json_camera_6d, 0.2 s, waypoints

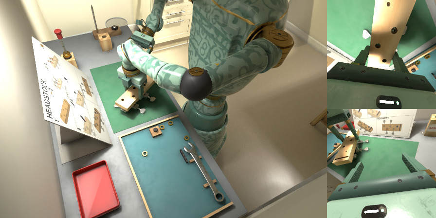R -151 -265 1035, -50 85 -17, -85 -44 29, 110. L -127 -71 898, -4 61 79, 84 45 -30, 63. Base. Camera 751, 5 -61 -79
{"right": {"position": [-0.151, -0.265, 1.035], "rotation": [-0.172, -0.291, -0.941, -0.848, -0.443, 0.292], "gripper": 0.110}, "left": {"position": [-0.127, -0.071, 0.898], "rotation": [0.535, -0.656, 0.533, 0.844, 0.447, -0.297], "gripper": 0.063}, "base": [0.000, 0.000, 0.000]}

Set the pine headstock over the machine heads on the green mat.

{"right": {"position": [-0.151, -0.265, 1.035], "rotation": [-0.171, -0.291, -0.941, -0.848, -0.444, 0.291], "gripper": 0.110}, "left": {"position": [-0.127, -0.068, 0.902], "rotation": [0.535, -0.657, 0.532, 0.844, 0.447, -0.297], "gripper": 0.053}, "base": [0.000, 0.000, 0.000]}
